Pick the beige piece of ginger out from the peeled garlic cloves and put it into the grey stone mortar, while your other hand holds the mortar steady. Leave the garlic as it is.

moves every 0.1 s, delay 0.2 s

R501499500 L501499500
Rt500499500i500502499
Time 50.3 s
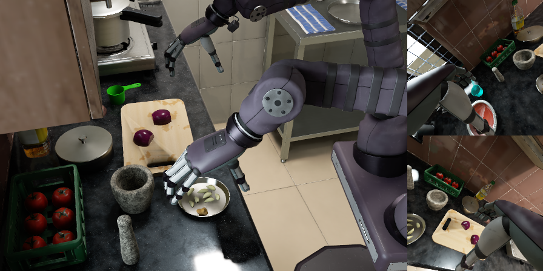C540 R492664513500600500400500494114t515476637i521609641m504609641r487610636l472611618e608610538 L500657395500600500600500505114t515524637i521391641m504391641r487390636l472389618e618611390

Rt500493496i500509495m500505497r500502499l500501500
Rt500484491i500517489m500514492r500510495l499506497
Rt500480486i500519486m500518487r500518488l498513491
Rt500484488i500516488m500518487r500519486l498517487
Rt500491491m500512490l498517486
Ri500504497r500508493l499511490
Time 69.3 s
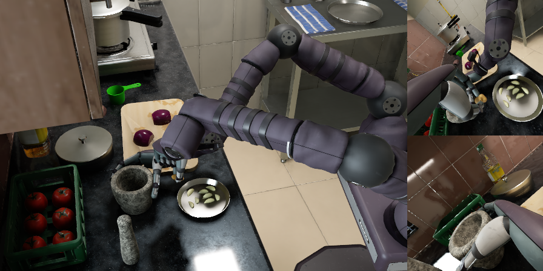C540 R448723459454526415412499547114t514473636i521605640m504604641r488602636l473602621e555654535 L472706456495600502535504406003t515472639i515444640m507464568r491465560l477466553e567642399

L452504507501488503500
L459507506501489503500
L467511505500491503500
L477515503500494502500
L486518502
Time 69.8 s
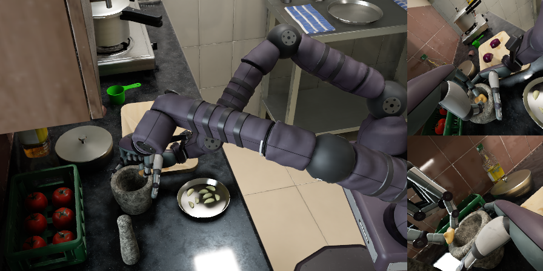C540 R448723459454526415412499547114t514473636i521605640m504604641r488602636l473602621e555654535 L452708459492600503550506414003t515472639i515444640m507464568r491465560l477466553e557655414

L492521501500498501500
L497521501
L499520500
L501518500
L501515499
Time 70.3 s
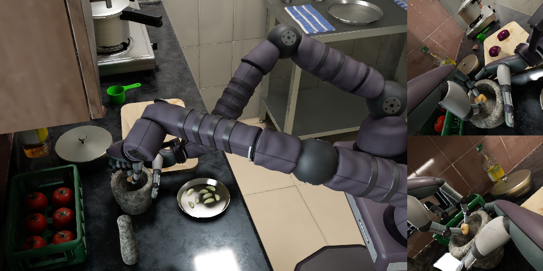C540 R448723459454526415412499547114t514473636i521605640m504604641r488602636l473602621e555654535 L448715459491600502553507416003t515472639i515444640m507464568r491465560l477466553e555661417

L501512500
L501509500
L501506500
hold
hold
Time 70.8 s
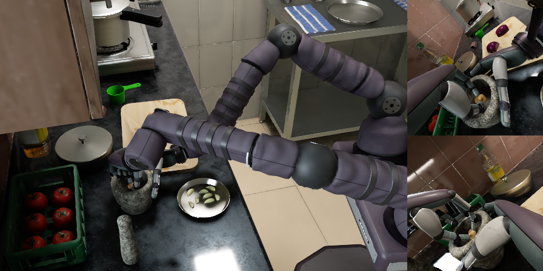C540 R448723459454526415412499547114t514473636i521605640m504604641r488602636l473602621e555654535 L447722459490600502553507416003t515472639i515444640m507464568r491465560l477466553e554662416

Rt502503502
hold
hold
Lt500497499i500502499
Lt500499500i500500501
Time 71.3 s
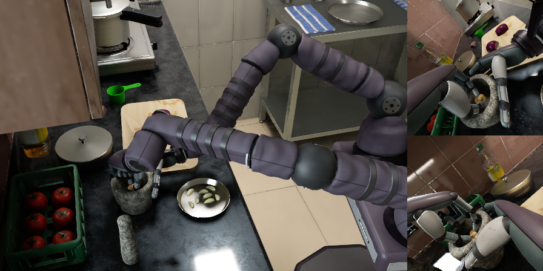C540 R448723459454526415412499547114t515472636i521605640m504604641r488602636l473602621e555654535 L447722459490600502553507416003t515472639i515444640m507464568r491465560l477466553e554663416

Lt500502500i500498500
Lt500504500i500496500
Rt499505501
hold
Lt500503500
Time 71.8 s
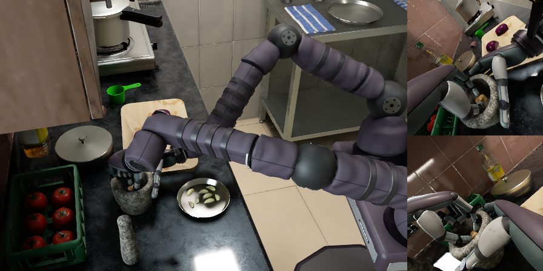C540 R448723459454526415412500547114t516472636i521605640m504604641r488602636l473602621e555654535 L447722459490600502553507416006t515474639i515441640m507464568r491465560l477466553e554663416

Lt500504500
Rt497502501
Lt500505501
L502498499t500506501
L502496499t501507501
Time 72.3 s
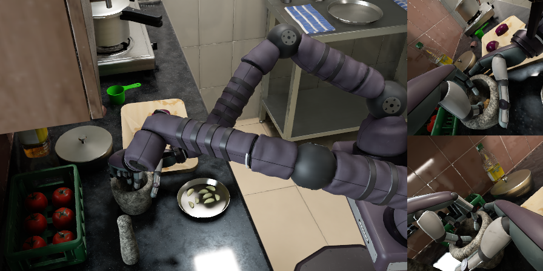C540 R447723459455526415412500547114t516473636i521605640m504604641r488603636l473602621e555654535 L447722460490600502553507416007t515474639i515440640m507464568r491465560l477466553e554663416

L503491499
L503485498t501507501
Rt497503501 L503478497t501519500i500489500m500501504r500501504l500501503
L504473497t501520500m500501507r500502506l500502506
Rt499502501i500498501m500498500r500499500 L505468496t500514500m500501509r500501507l501502507
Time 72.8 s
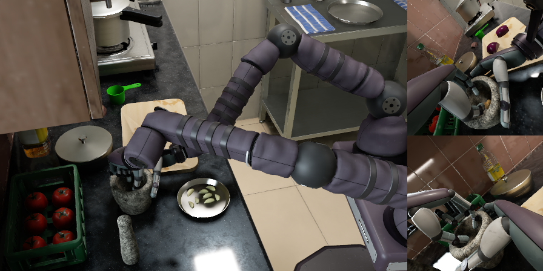C540 R447723460454526415412500547114t515473636i521605640m504604641r488603636l473602621e555654535 L447718459490600502553507416015t515481640i515437640m507464569r491466560l477466554e555661416

Rt501500500i500499500m500499500r500499500 L507464491t500510500m500500507r500501506l501501506
Rt501498499i500502500m500502500r500502500l500502500 L508459484m500500505r500501504
Rt500495497i500504500m500504500r500504500l500505500 L511456480t500497500r500501503l500500502
R502498501t500492495i500514494m500512495r500517494l499513495 L512456476t500493500
R503497504t496491494m500513494r500515494l498516492 L514456472
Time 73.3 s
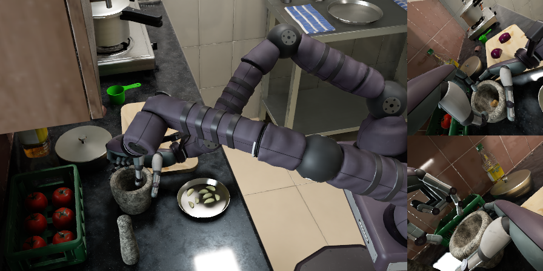C540 R447723460454526415412500547114t516469634i521608640m504607641r487605636l472605621e555654535 L450703455490599502553507416033t515495639i515429640m507465579r491468569l478468562e557656415

R506496509t499493494i500508495 L514460472
R509494516t500497498m500504497 L513464474
R514492523t502502502 L511472480
R518490531t501504503 L508480486
R520488535t502503503 L506488491
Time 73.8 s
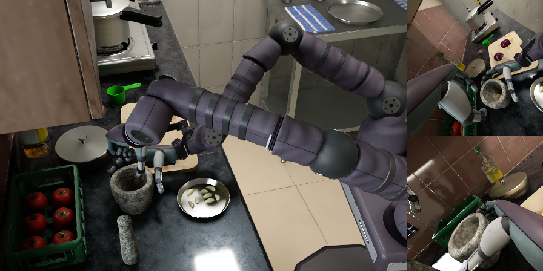C540 R450721466454526415412500547114t515462630i521619634m504619635r487620630l471620612e557652539 L454686444490599502553507416027t515489639i515429640m507465579r491468570l478468562e561648410

R522487538t501502501
R521488536t500501501
R518489531t499501500
R514492524
R510494517
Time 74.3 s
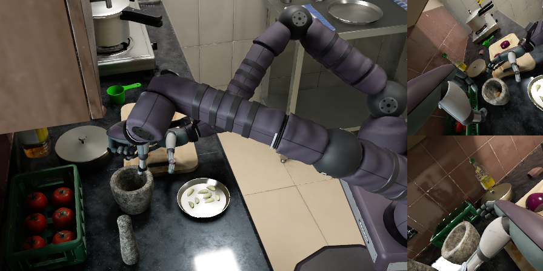C540 R458717480454526415412500548114t515465632i521619634m504619635r487620630l471620612e566645550 L455684442490600502553507416027t515489639i515429640m507465579r491468570l478468562e562647409

R507496511
hold
hold
hold
hold
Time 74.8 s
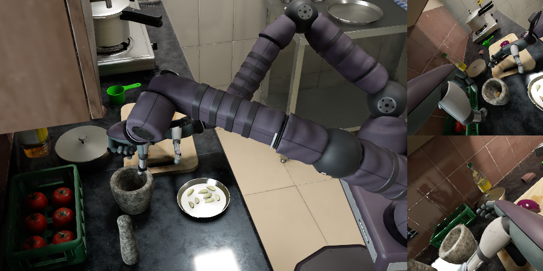C540 R460716484454526415412500547114t515466632i521619634m504619635r487620630l471620612e569643553 L455685443490600502553507416027t515489639i515429640m507465579r491468570l478468562e562647409

hold
hold
hold
hold
hold
